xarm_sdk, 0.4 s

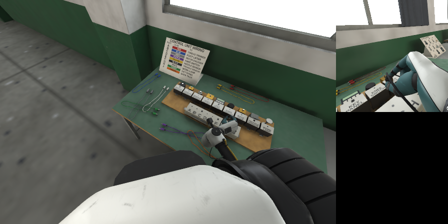R 316 -467 151, 70 -55 -45, -33 -81 49, 2, tips 15 35 125, 16 58 126, 7 45 63, -10 43 56, -22 42 51. Base. Head -12 57. Camera 58 -19 762, 52 -11 -84, -21 -98 0
arm.set_servo_cartesian([315.7, -466.7, 151.0, 132.4, -48.5, 17.3])
arm.set_gripper_position(19)
arm.move_thumb(14.5, 34.5, 124.6)
arm.move_index(15.8, 58.5, 125.9)
arm.move_middle(6.6, 44.8, 62.8)
arm.move_ring(-10.0, 43.2, 55.8)
arm.move_little(-21.9, 41.9, 51.1)
base.move(0.0, 0.0, 0.0)
head.move(-12.3, 57.4)

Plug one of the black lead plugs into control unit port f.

arm.set_servo_cartesian([329.5, -455.9, 148.7, 154.3, -53.2, -10.9])
arm.set_gripper_position(0)
arm.move_thumb(16.3, 46.5, 120.6)
arm.move_index(17.9, 46.5, 122.0)
arm.move_middle(6.6, 44.9, 62.8)
arm.move_ring(-10.1, 43.5, 55.6)
arm.move_little(-21.6, 42.0, 51.2)
base.move(0.0, -0.2, 0.0)
